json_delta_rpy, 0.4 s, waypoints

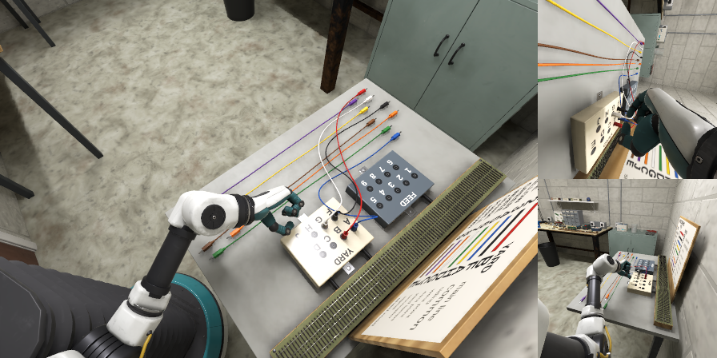R 495 -407 96, -1 -78 -62, 100 4 -6, 5, tips 18 33 106, 18 62 108, 7 43 74, -10 40 66, -21 39 59. Base. Camera 292 -471 694, 40 25 -88, 45 -89 -5

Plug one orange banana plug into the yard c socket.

{"arm": {"position": {"x": -22.7, "y": 62.4, "z": -21.1}, "rotation": {"roll": 23.2, "pitch": 9.9, "yaw": 17.3}, "thumb": {"thumb_x": -0.1, "thumb_y": 0.3, "thumb_z": 0.1}, "index": {"index_x": -0.2, "index_y": 0.0, "index_z": 0.0}, "middle": {"middle_x": 0.0, "middle_y": 0.1, "middle_z": 0.2}, "ring": {"ring_x": -0.1, "ring_y": 0.2, "ring_z": -0.5}, "little": {"little_x": 0.6, "little_y": -0.2, "little_z": -0.4}}}
